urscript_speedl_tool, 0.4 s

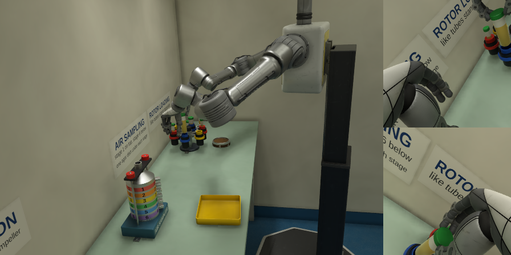R -90 523 1713, 0 100 0, -97 0 24, 26, tips 15 29 134, 26 72 135, 7 72 135, -11 46 60. L -128 538 1462, 0 100 1, 74 0 -67, 49, tips 13 -18 134, 25 -83 135, 7 -84 136, -11 -43 71. Base. Camera 1589, -3 33 94, 100 8 0

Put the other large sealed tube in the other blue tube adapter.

speedl(in_tool([-0.001, 0.008, 0.007, 0.00, 0.00, 0.00]), a=5) # right
rq_move(226) # right
set_thumb([0.000, 0.000, 0.000]) # right
set_index([0.000, 0.000, 0.000]) # right
set_middle([0.000, 0.000, 0.000]) # right
set_ring([0.000, 0.000, 0.000]) # right
speedl(in_tool([0.000, 0.000, 0.000, 0.00, 0.00, 0.00]), a=5) # left
rq_move(134) # left
set_thumb([0.000, 0.000, 0.000]) # left
set_index([0.000, 0.000, 0.000]) # left
set_middle([0.000, 0.000, 0.000]) # left
set_ring([0.000, 0.000, 0.000]) # left
set_base([0.000, 0.000, 0.000])
